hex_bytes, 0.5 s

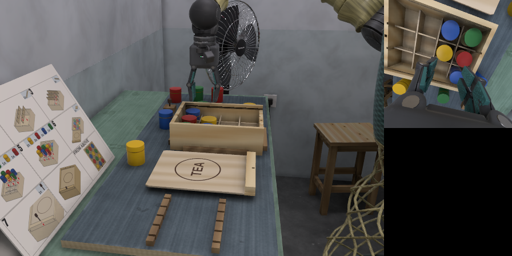R 34 323 1050, 0 100 -1, -99 0 16, 57. Base. Camera 469, 0 38 92, 100 1 0

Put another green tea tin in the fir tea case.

23B9417F77F97F88007CD800800800
